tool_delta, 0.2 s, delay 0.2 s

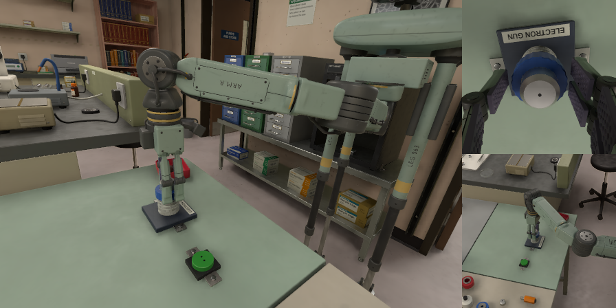R -125 260 444, 0 100 1, 50 0 -87, 64. Camera 333, 2 36 93, 100 -6 0

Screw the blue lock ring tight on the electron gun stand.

R499501487500499502520
